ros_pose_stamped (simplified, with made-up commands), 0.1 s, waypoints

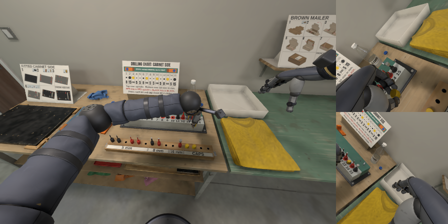R 480 -400 336, 0 0 -100, 98 17 0, 96, tips 15 -12 123, 21 106 124, 4 106 125, -13 107 122, -28 104 102. L 521 -135 160, 0 0 -100, -89 46 0, 13, tips 15 -33 124, 22 -62 126, 4 -60 125, -13 -55 122, -28 -56 109. Base. Camera 134 -1 578, 75 0 -66, -1 -100 0
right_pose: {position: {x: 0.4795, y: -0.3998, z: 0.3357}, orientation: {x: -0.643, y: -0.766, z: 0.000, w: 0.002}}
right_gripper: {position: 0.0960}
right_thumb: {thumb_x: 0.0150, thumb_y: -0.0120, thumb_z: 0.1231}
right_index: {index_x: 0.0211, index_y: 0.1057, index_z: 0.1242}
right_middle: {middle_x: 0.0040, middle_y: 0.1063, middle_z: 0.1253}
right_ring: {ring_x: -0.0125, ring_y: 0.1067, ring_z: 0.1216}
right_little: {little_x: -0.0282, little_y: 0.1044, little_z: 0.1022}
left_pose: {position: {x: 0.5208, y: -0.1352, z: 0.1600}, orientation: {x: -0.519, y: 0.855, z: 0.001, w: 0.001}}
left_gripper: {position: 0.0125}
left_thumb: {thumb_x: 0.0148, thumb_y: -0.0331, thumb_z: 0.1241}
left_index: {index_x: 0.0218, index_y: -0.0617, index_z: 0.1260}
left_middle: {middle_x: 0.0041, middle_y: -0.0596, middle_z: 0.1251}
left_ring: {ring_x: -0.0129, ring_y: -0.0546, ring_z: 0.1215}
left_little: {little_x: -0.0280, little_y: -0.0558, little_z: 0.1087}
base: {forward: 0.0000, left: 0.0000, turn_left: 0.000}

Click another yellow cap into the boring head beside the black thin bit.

right_pose: {position: {x: 0.4802, y: -0.3999, z: 0.3366}, orientation: {x: -0.643, y: -0.766, z: 0.000, w: 0.001}}
right_thumb: {thumb_x: 0.0149, thumb_y: -0.0120, thumb_z: 0.1231}
left_pose: {position: {x: 0.5662, y: -0.1017, z: 0.1629}, orientation: {x: -0.520, y: 0.854, z: 0.000, w: 0.000}}
left_gripper: {position: 0.0000}
left_thumb: {thumb_x: 0.0178, thumb_y: -0.0541, thumb_z: 0.1161}
left_index: {index_x: 0.0205, index_y: -0.0476, index_z: 0.1209}
left_middle: {middle_x: 0.0042, middle_y: -0.0535, middle_z: 0.1230}
left_ring: {ring_x: -0.0129, ring_y: -0.0545, ring_z: 0.1216}
left_little: {little_x: -0.0279, little_y: -0.0553, little_z: 0.1087}
